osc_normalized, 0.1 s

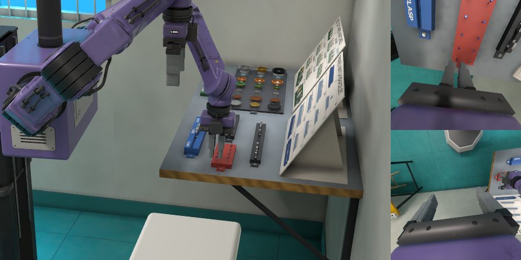R 387 -173 391, 0 0 -100, 0 100 0, 94. L 478 139 48, 0 0 -100, 100 -7 0, 14. Base. Camera 530 -1562 868, -6 91 -40, 100 8 3

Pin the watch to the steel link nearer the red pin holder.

[0.000, 0.000, 0.000, 0.000, 0.000, 0.000, -1.00, 0.000, 0.003, -0.018, 0.000, 0.000, 0.000, 0.70, 0.000, 0.000, 0.000]
